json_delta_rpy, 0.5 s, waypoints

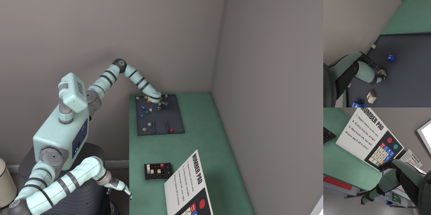R 420 -282 224, 0 0 -100, 100 0 0, 81, tips 13 -10 103, 18 89 104, 3 90 105. L 411 586 19, 0 6 -100, 3 -100 -6, 5, tips 13 -25 105, 14 -49 106, 5 -37 58. Camera 723 -985 1331, -14 76 -63, 98 21 3

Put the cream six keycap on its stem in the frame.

{"right": {"position": {"x": 0.3, "y": -0.7, "z": -0.2}, "thumb": {"thumb_x": 0.0, "thumb_y": 0.1, "thumb_z": 0.0}}, "left": {"position": {"x": -2.4, "y": -7.7, "z": 20.1}, "rotation": {"roll": -0.3, "pitch": 0.3, "yaw": 0.1}, "grip": 0.00, "thumb": {"thumb_x": 0.9, "thumb_y": -9.5, "thumb_z": -2.2}, "index": {"index_x": 1.4, "index_y": 9.9, "index_z": -3.2}, "middle": {"middle_x": 0.0, "middle_y": -0.1, "middle_z": -3.9}}}
